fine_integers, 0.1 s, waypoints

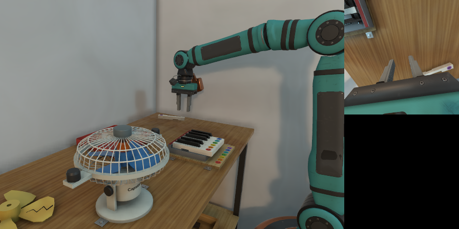R 632 -233 108, 0 1 -100, 99 -14 0, 38. Camera 344 803 373, 30 -91 -27, -95 -32 2
63198,-23252,10830,-23628,-20606,-26,3800

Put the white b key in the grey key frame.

65897,-25980,10405,-25991,-17577,64,3800
